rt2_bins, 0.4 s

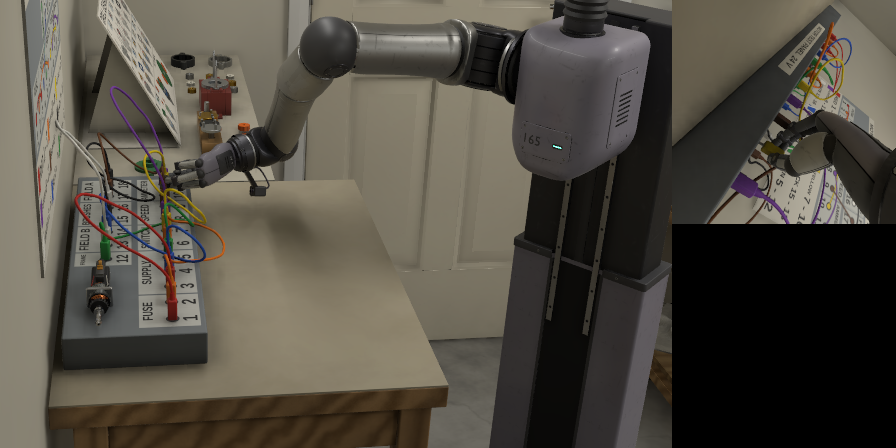R 415 -532 960, 53 -81 -24, 84 53 8, 7, tips 11 28 104, 19 47 105, 6 48 105, -9 36 47. Base. Camera 1588 753 1700, -71 -56 -42, -64 77 5

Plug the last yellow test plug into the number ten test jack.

0 126 127 116 141 122 128 255 130 138 118 126 123 124 127 123 124 128 128 128 128 128 128
